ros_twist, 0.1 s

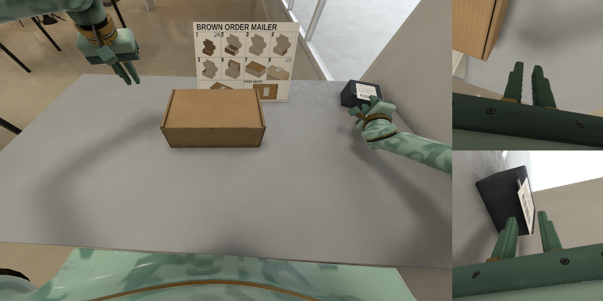R 696 -540 82, 94 -34 -10, 9 -4 100, 29. L 583 304 222, 22 7 -97, -28 96 0, 14. Base. Head 3 56. Camera 174 4 474, 56 3 -83, 5 -100 0

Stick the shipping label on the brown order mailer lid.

right_twist: {linear: {x: 0.021, y: -0.008, z: -0.011}, angular: {x: 0.00, y: 0.00, z: 0.00}}
right_gripper: {position: 0.029}
left_twist: {linear: {x: 0.000, y: 0.000, z: 0.000}, angular: {x: 0.00, y: 0.00, z: 0.00}}
left_gripper: {position: 0.014}
cmd_vel: {linear: {x: 0.000, y: 0.000}, angular: {z: 0.00}}
head: {pan: 0.00, tilt: 0.00}
